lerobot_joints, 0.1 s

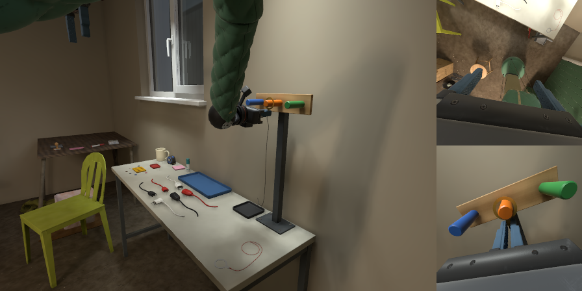R joints 123 15 -147 98 -164 69 145, 1009 -122 486, 99 -17 -1, -17 -98 -13, 8. L joints -16 133 52 123 139 -88 58, 502 210 723, 0 0 -100, 0 -100 0, 110. Torso joints 791. Camera 251 -611 570, 70 68 -23, 70 -72 0
{"right_j1.pos": 123.0, "right_j2.pos": 15.0, "right_j3.pos": -146.7, "right_j4.pos": 97.5, "right_j5.pos": -164.2, "right_j6.pos": 68.6, "right_j7.pos": 144.9, "right_grip.pos": 7, "left_j1.pos": -16.4, "left_j2.pos": 133.0, "left_j3.pos": 51.8, "left_j4.pos": 122.9, "left_j5.pos": 138.6, "left_j6.pos": -87.6, "left_j7.pos": 58.1, "left_grip.pos": 100, "t1.pos": 790.8}

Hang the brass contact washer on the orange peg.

{"right_j1.pos": 123.0, "right_j2.pos": 15.0, "right_j3.pos": -146.7, "right_j4.pos": 97.5, "right_j5.pos": -164.2, "right_j6.pos": 68.6, "right_j7.pos": 144.9, "right_grip.pos": 0, "left_j1.pos": -16.4, "left_j2.pos": 133.0, "left_j3.pos": 51.8, "left_j4.pos": 122.9, "left_j5.pos": 138.6, "left_j6.pos": -87.6, "left_j7.pos": 58.1, "left_grip.pos": 100, "t1.pos": 790.8}
